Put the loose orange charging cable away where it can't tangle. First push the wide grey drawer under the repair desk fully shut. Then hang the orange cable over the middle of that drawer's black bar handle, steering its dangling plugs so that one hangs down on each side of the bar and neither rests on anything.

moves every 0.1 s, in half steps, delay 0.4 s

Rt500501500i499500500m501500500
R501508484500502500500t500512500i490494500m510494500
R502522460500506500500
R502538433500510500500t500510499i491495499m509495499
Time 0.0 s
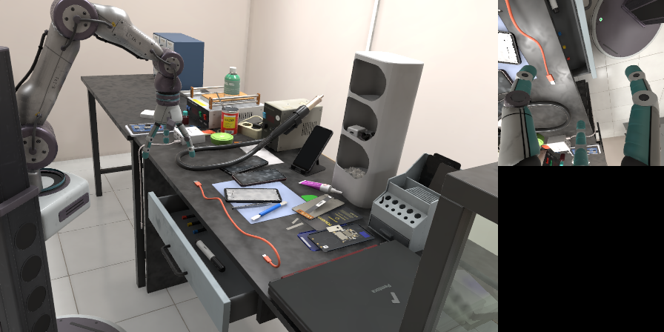C524 R457603507499600500403500525119t500431623i559534623m441534623e412522482

R503550413500512500500t500506499i491495499m509495499
R504556403500514500500t500506500i490494500m510494500
R503558401500516500500t500505500i489494500m511494500
R503558401500516500500t500506500i489494500m511494500
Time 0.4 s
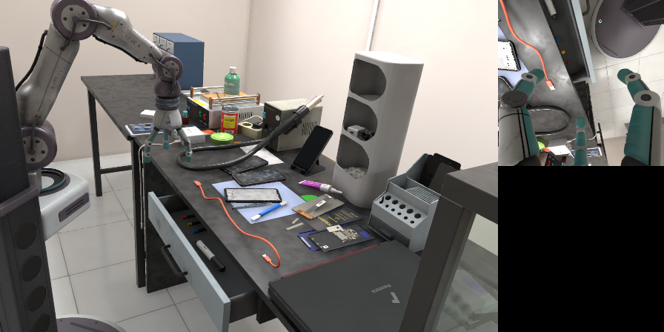C524 R457607500500600500404500528100t500443623i549528623m451528623e412521480

R504558400500514500500t500507500i490494500m510494500
R505558402500514500500t500508500i490494500m510494500
R505560405500514500500t500509500i490494500m510494500
R504568417500514500500t500509500i490494500m510494500
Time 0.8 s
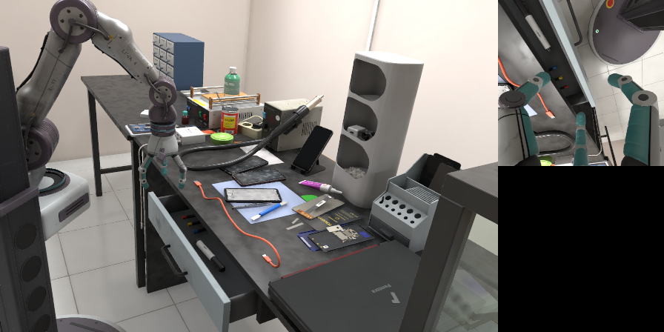C524 R458617484499600500407499537080t500450623i539522623m461522623e415522475

R502578436500510500500t500512500i495497500m505497500
R506586462499506498500t500512500i496498500m504498500
R507588485i499500500m501500500
R519572506t500509497i485492494m515492494
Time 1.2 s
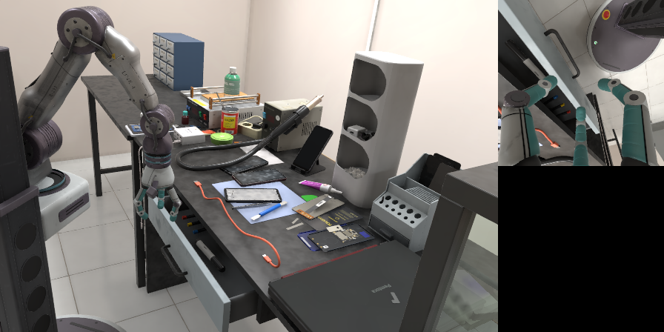C524 R459631462499600500412499547051t500461623i525515623m475515623e426528465

R534544521t500504500i499499500m501499500
R546518529t500510497i489493495m511493495
R550506531t500499501i506503502m494503502
R552502530
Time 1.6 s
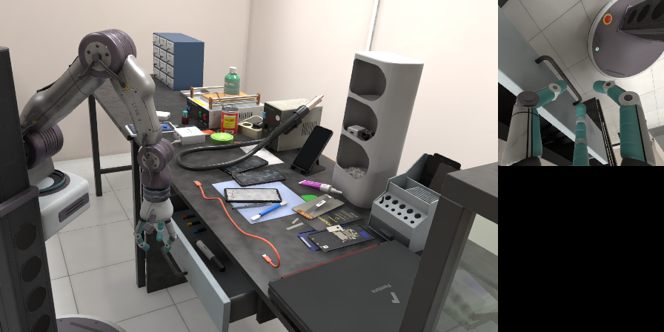C524 R461648458499600500413499549034t500474622i520511622m480511622e439538461

R550500531500500500500t500494503
R548500528
R543500524t500497501m497501501
R530500518
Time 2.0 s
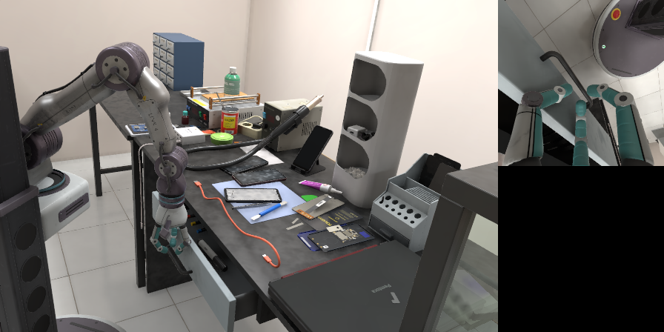C524 R470650463499600500413499549029t500478622i518510622m482510622e443543465

R514500510t500499500m498501501
hold
R508500504
Rt500500499m498501500
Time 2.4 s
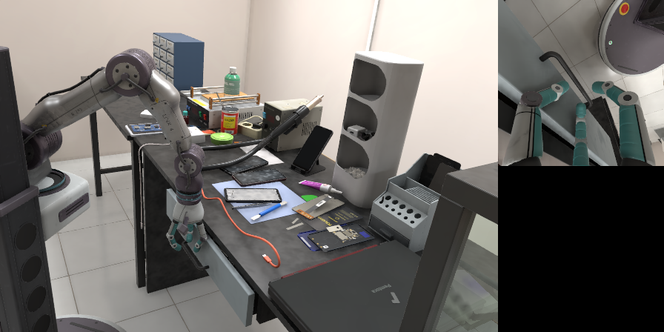C524 R478650468499600500413499549036t500474624i521512623m479512623e446546468

Rt500500499
R503486501m497502500
R494462492
R493432483t500499501
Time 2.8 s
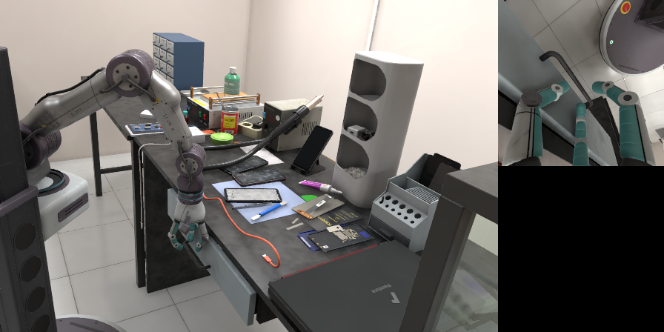C524 R478650468500600500413500549036t500475623i521512623m479512623e446546468

R500408476t500501500m499500500
R517396471t500501500m501499500
R532396473
R558416475
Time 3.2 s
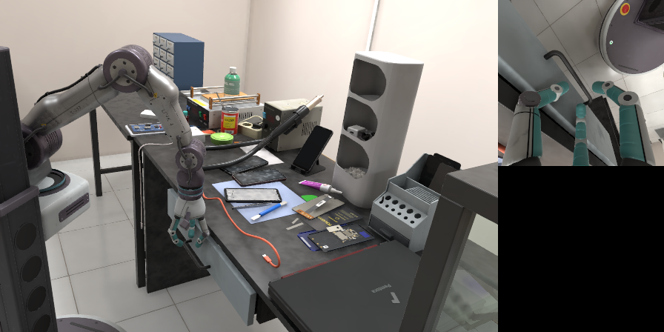C524 R478643466500600500413500549038t500474623i521512623m477513623e442541467

R586448480
R606480485500498500500
R616500488
R605508491
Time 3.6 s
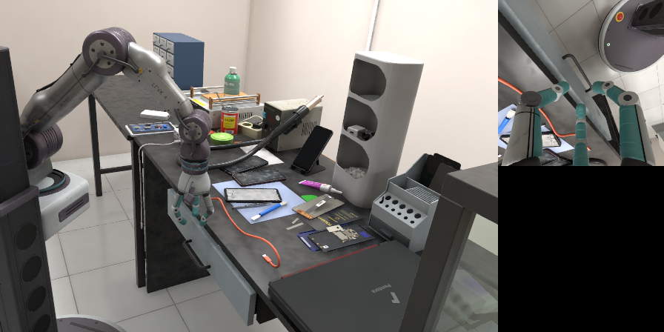C524 R484623461500600500413500549036t500475623i521512623m478513623e436535465

R582508492
R564506495
R539504497
R517504500
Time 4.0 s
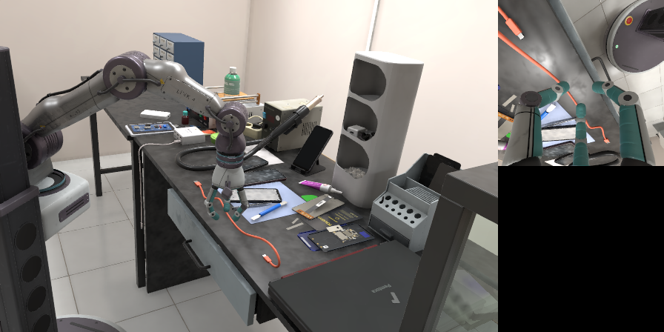C524 R503621459499600500413499549036t500475623i521512623m478513623e446546463

R503502501
R500502500500500500500
hold
hold
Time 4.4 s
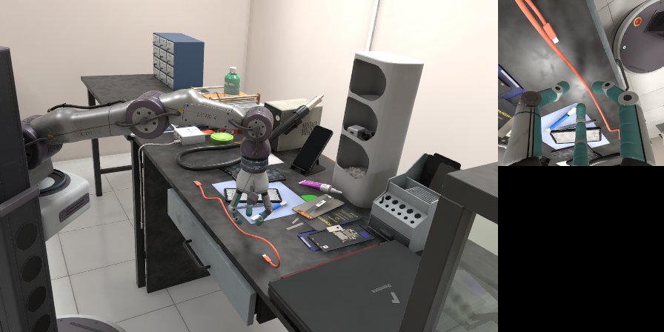C524 R513622458499600500413499549036t500475623i521512623m478513623e456567462

hold
hold
hold
R498498504
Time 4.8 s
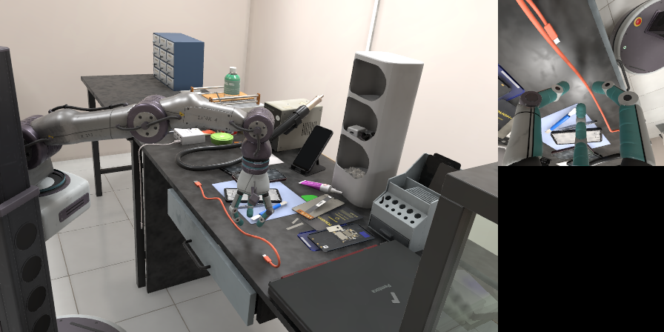C524 R514622458499600500413499549036t500475623i521512623m478513623e457568462

R498496504
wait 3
R500518500500502500500
R500536500
R500548500500504500500
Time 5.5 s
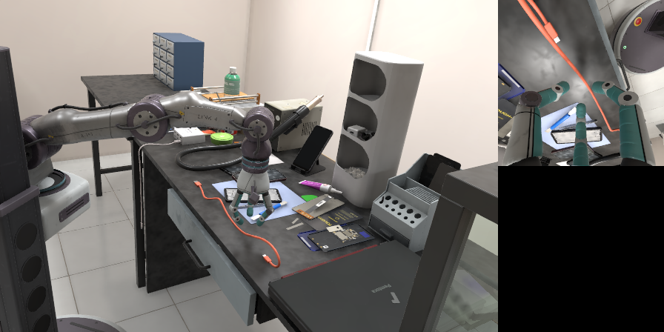C524 R514622458499600500413499549036t500475623i521512623m478513623e457568462

R500546500500504500500
R502540499500504500500
R502530499
R500516500499502498500
R498506501
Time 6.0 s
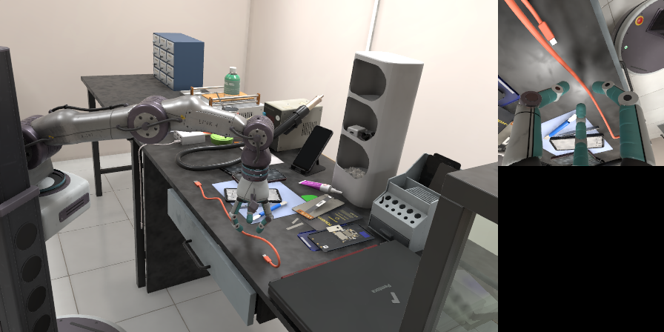C524 R514629458499600500414499550036t500475623i521512623m478513623e457570462

hold
R498500501500500500500
Rm501500500
Rt500504500i496498500m504497500
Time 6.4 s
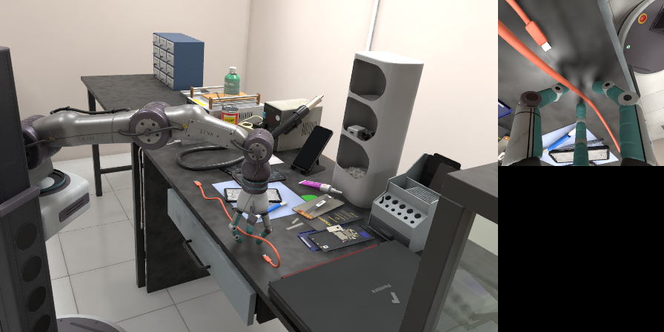C524 R514634457499600500414499552036t500475623i521512623m478513623e458571462

hold
Rt500504500m504497500
Rt500504500i496498500m504497500
Rt500504500i496498500m504498500
Rt500504500m504498500
Rt500504500i496498500m504498500
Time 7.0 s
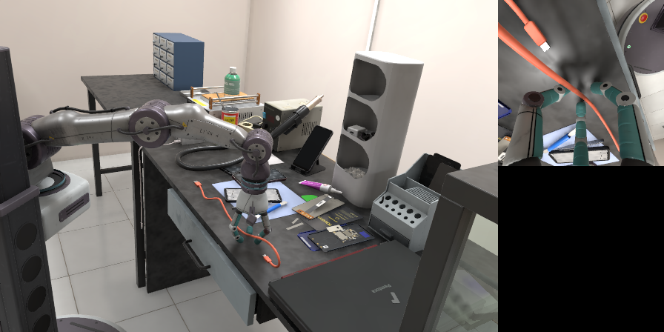C524 R514634458499600500414499552028t500479623i518510623m482511623e458571462

Rt500504500i496498500m504498500
Rt500504500i496498500m504498500
Rt500504500i496498500m504498500
Rt500504500i496498500m504498500
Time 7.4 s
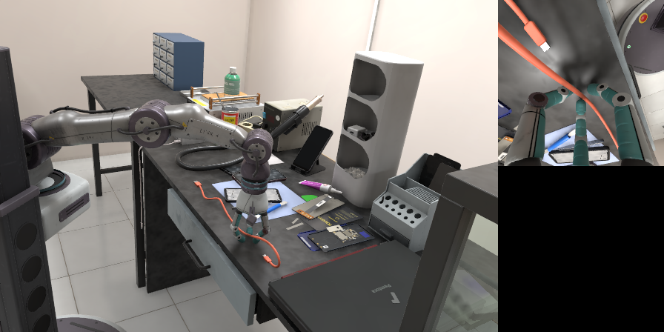C524 R514635457499600500414499552019t500484623i514508623m486508623e458571462

Rt500504500i496498500m504498500
Rt500504500i496498500m504498500
Rt500504500i496498500m504498500
Rt500505500i496498500m504498500
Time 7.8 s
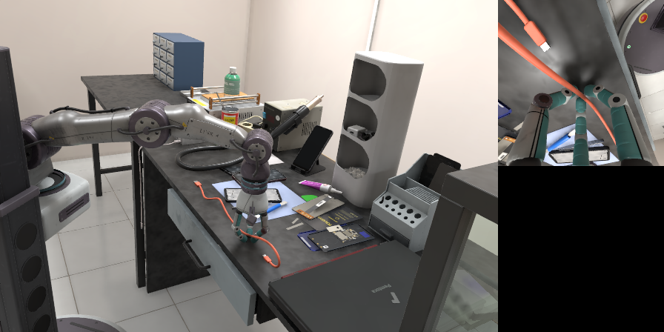C524 R514635457499600500414499552009t500489623i510506623m490506623e458571462

Rt500505500i496498500m504498500
Rt500505500i495497500m505497500
Rt500506499i494496501m506496500
Rt500506499i493496501m508496501
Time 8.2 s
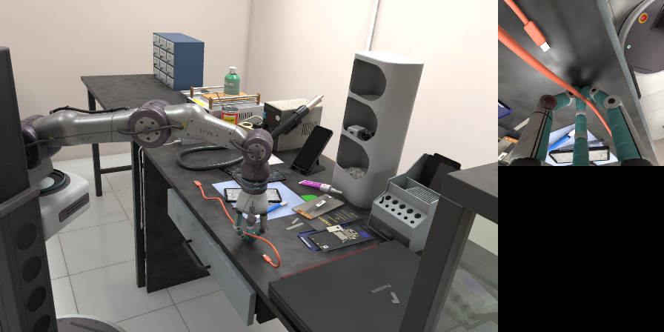C524 R514634457499600500414499552000t500493623i506503623m494504623e458571462

Rt500508496i490494495m510494495
Rt500515492i483490487m517490487
Rt500520488i477487482m523487481
R499504503m522487483
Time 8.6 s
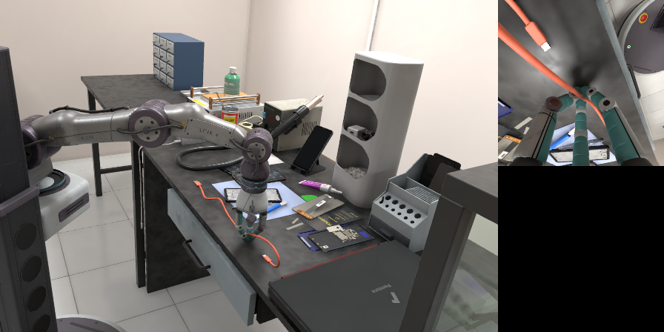C524 R514634457500600500414500552000t500495625i504502626m495503627e458571462

R494482512499508498500t500518489i477487484
R486456522501520497500
R478424532499530496500
R471406539501534497500
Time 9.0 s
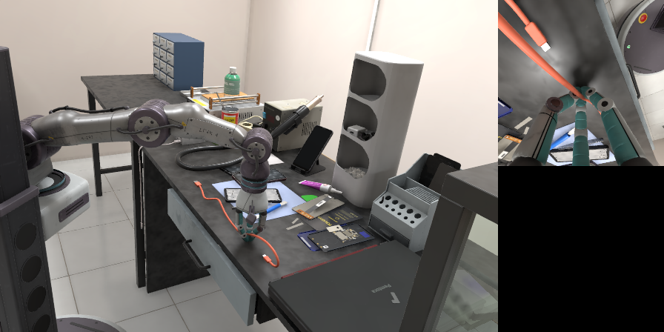C524 R514634457499600500414499552000t500496625i504502626m496502626e458571462

R469398543501538497500
R469398543502538496500
R469400543502538496500
R469400540502538496500
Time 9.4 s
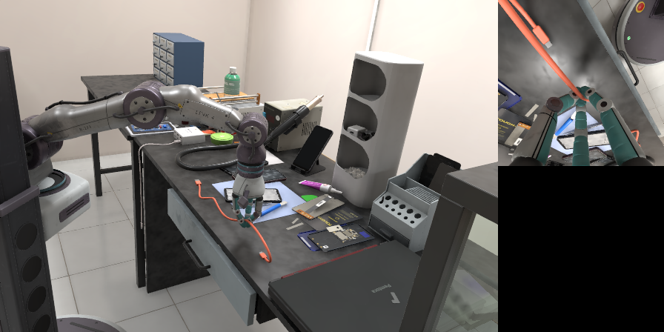C524 R511624462501600500423501564000t500496625i504502626m496502626e454561464

R471400542502540496500
R471400542503540498500
R471400542503538498500
R468404539505538497500
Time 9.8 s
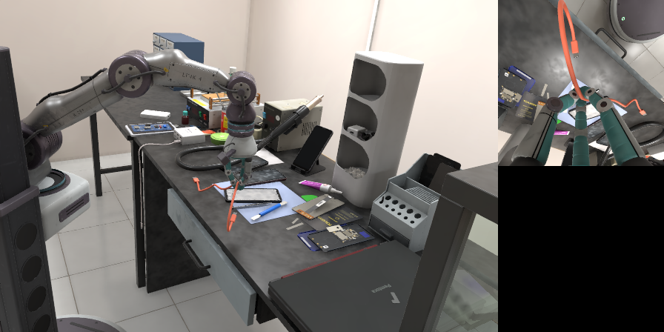C524 R505601471505600500445503583000t500496625i504502626m496502626e444544469

R468410534504538495500
R466418528505538497500
R466426521505538497500
R466432518507538495500
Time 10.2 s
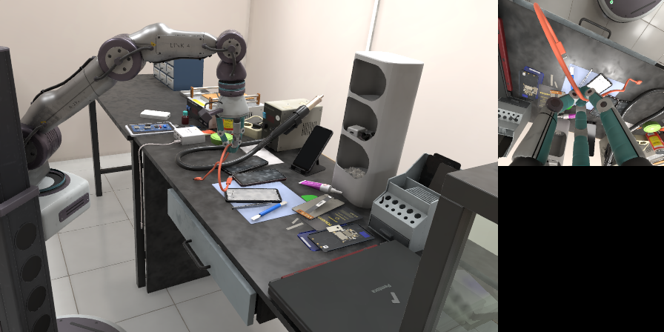C524 R499581479508600501470502595000t500496625i504502626m496502626e438537473

R464436515505538494500
R462440509505538494500
R460446501507538495500
R458454492506538498500
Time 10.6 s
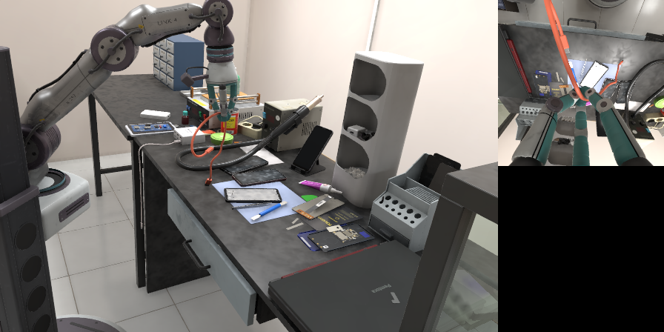C524 R492566483512599502496499600000t500496625i504502626m496502626e434534475

R457466473504536502500
R457482455503534508500
R459498441501526512500
R466512436500520514500
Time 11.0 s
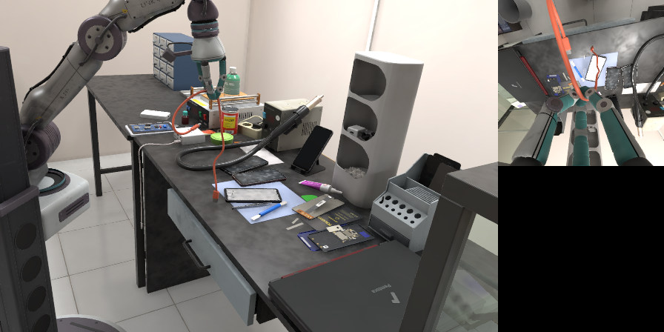C524 R484555483516599502522494597000t500496625i504502626m496502626e427528474

R472518434499514516500
R472520434500514514500
R475518442499512513500
R480514453500510510500
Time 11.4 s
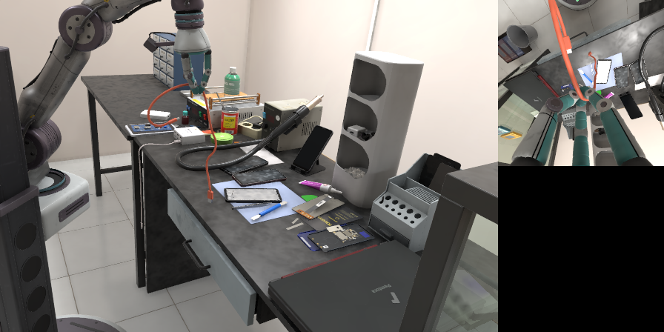C524 R477553473510600501541495591000t500496625i504502626m496502626e421525470

R489508474500506507500
R496502491
hold
hold
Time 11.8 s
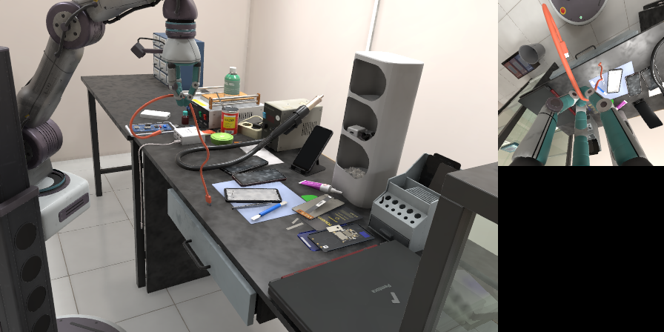C524 R472557461501600500549499587000t500496625i504502626m496502626e419524466

hold
hold
hold
R501502502
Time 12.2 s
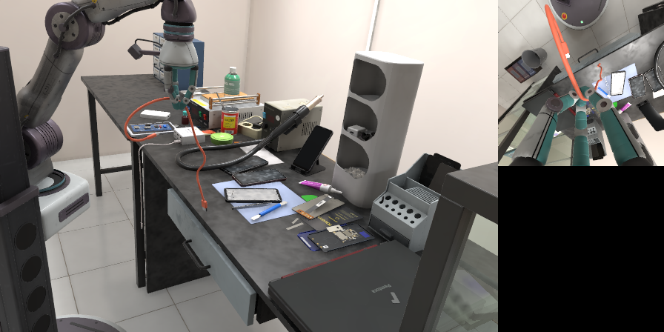C524 R471557460500600500550500587000t500496625i504502626m496502626e419524465

hold
hold
hold
hold
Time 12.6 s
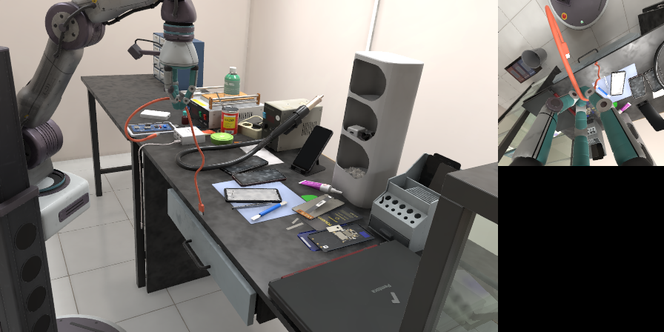C524 R471557460500600500550500587000t500496625i504502626m496502626e419524465

hold
hold
hold
hold
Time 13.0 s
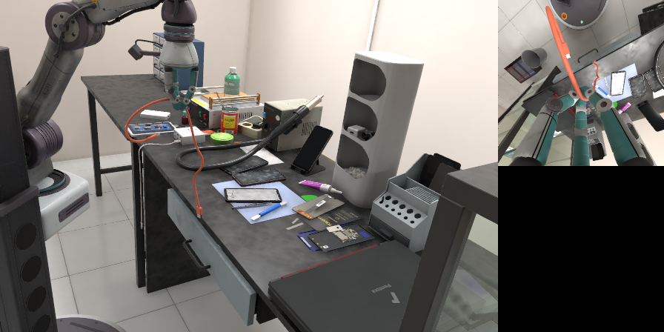C524 R471557460500600500550500587000t500496625i504502626m496502626e419524465

hold
hold
hold
hold
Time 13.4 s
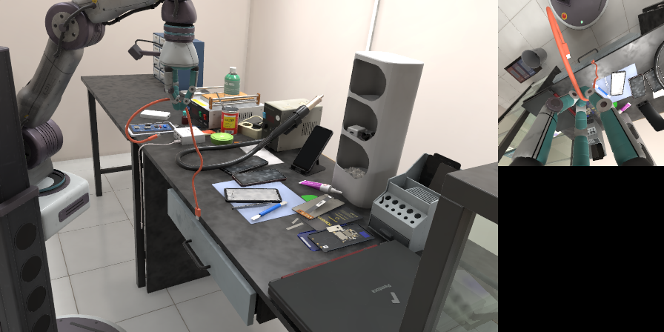C524 R471557460500600500550500587000t500496625i504502626m496502626e419524465

hold
hold
hold
hold
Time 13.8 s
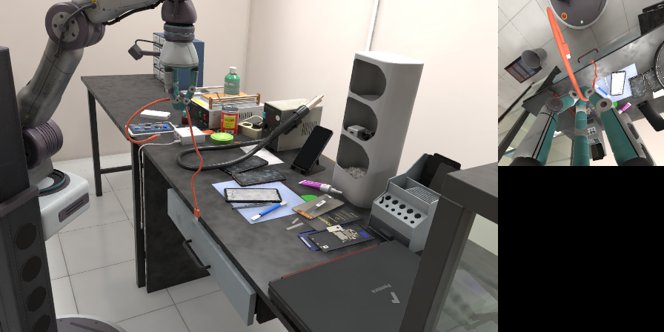C524 R471557460500600500550500587000t500496625i504502626m496502626e419524465

hold
hold
R500518493
R500536486
R499546481
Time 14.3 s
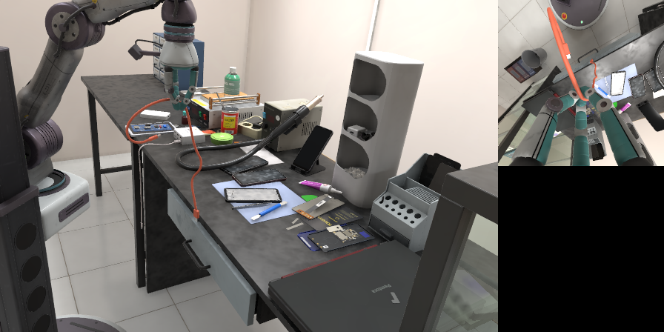C524 R471557460500600500550500587000t500496625i504502626m496502626e419524465

R501544484
R505542494
R511538502
R513538508
R513540508
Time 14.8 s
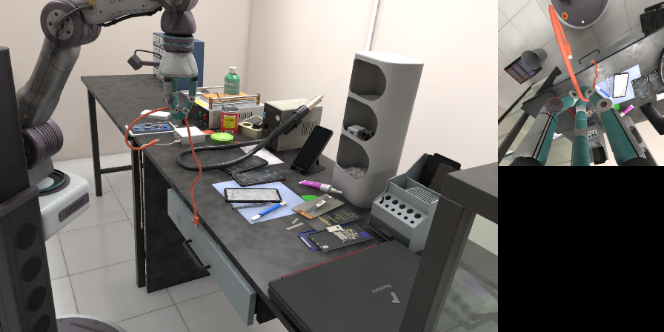C524 R471564457499600500550500587000t500496625i504502626m496502626e417523464

R507544507
R502548503
R498550501
R498554501
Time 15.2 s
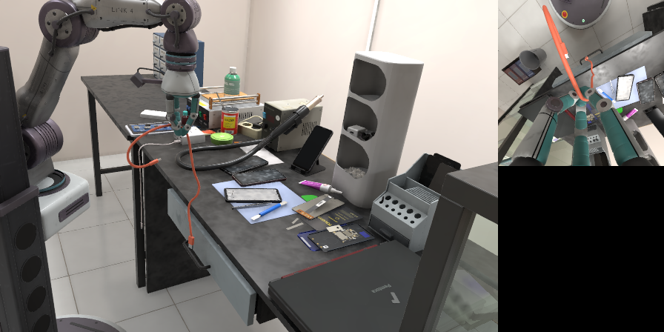C524 R473572457499600500550500587000t500496625i504502626m496502626e417523464

R498566501
R496580501
R493592500
R490600500
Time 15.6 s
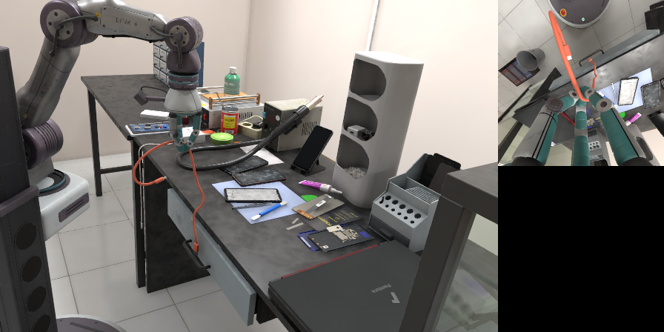C524 R474582457499600500550500587000t500496625i504502626m496502626e417523464

R489606502
R491608504
R495608511
R496608515
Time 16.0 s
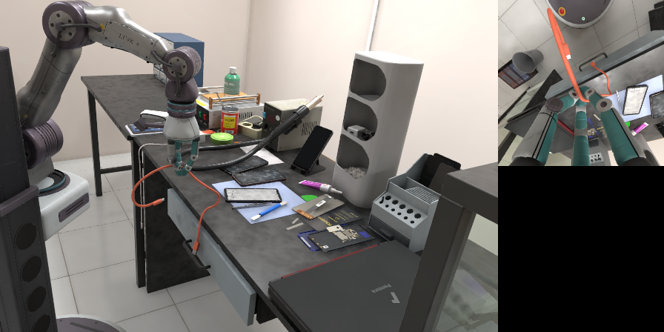C524 R473599457499600500550500587000t500496625i504502626m496502626e420524464

R498610518
R498610518
R499604516
R495596513
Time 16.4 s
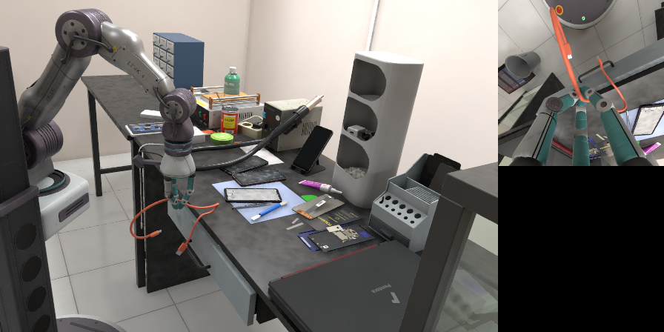C524 R472618458499600500550500587000t500496625i504502626m496502626e426528463

R493584507
R491570504
R491556501
R493546500
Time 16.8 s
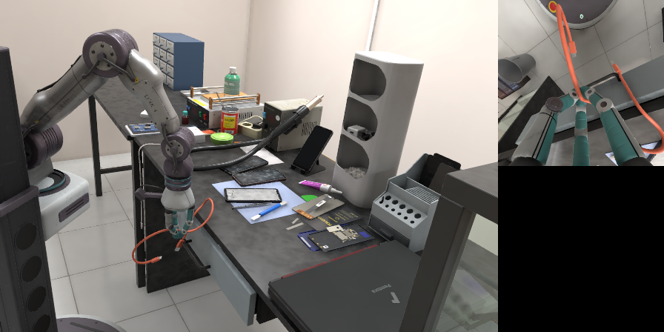C524 R472643461499600500550500587000t500496625i504502626m496502626e441540464

R494528499
hold
hold
hold
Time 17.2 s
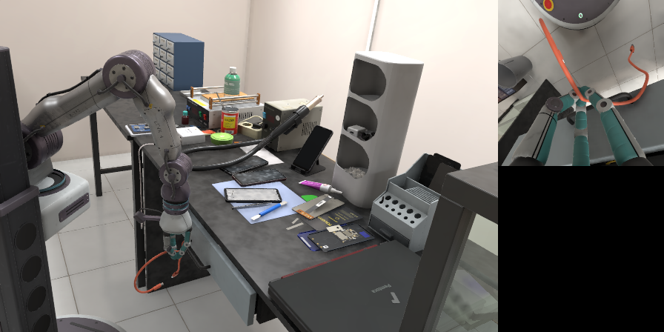C524 R470657462499600500550500587000t500496625i504502626m496502626e447548463

hold
hold
hold
hold
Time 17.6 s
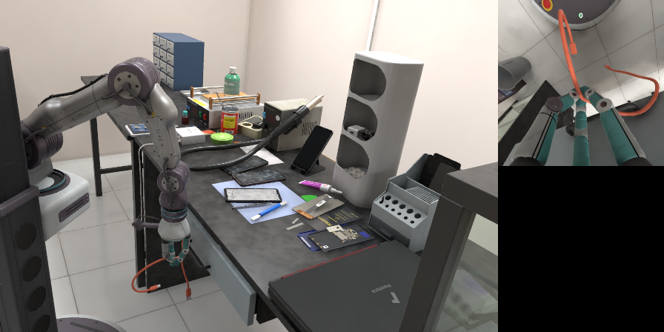C524 R470659462500600500550500587000t500496625i504502626m496502626e448549463

hold
hold
hold
hold
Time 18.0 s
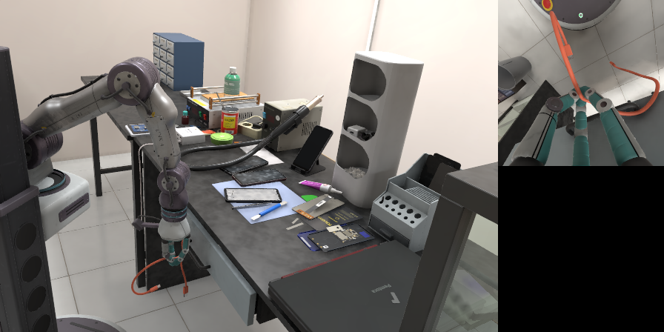C524 R470659462500600500550500587000t500496625i504502626m496502626e448549463

hold
hold
hold
hold
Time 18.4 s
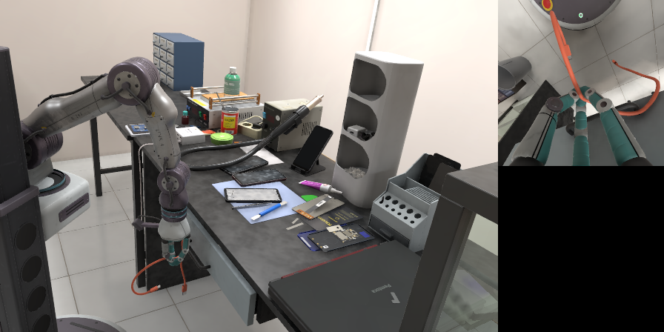C524 R470659462500600500550500587000t500496625i504502626m496502626e448549463

hold
hold
R491478497
R481454494
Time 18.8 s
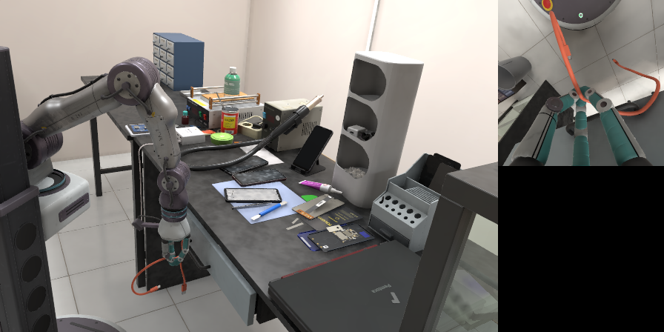C524 R470659462500600500550500587000t500496625i504502626m496502626e448549463

R475436488
R475430488
R480420489
R486412490
